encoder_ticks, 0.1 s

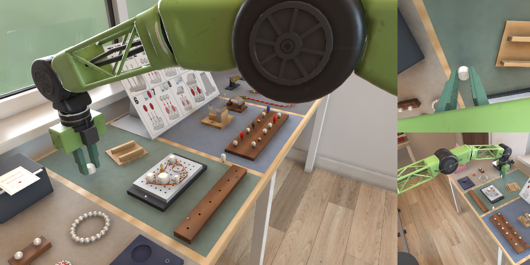R joints -3 84 26 0 70 3, 1198 55 28, 0 0 -100, -1 -100 0, 23. Torso joints 740. Camera 673 360 446, 48 -72 -50, -84 -54 -2
2017,3006,2341,2048,2844,2087,23,740

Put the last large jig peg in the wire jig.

2023,2944,2462,2048,2787,2080,18,741
